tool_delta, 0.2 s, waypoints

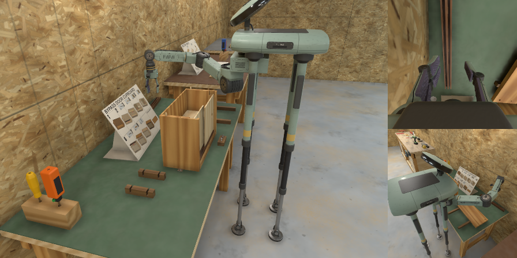R -303 592 1816, 1 100 0, 99 -1 -14, 55. Base. Camera 731, -1 45 89, 100 2 0

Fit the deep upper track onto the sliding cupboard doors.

R501483528501500501500 B500500500
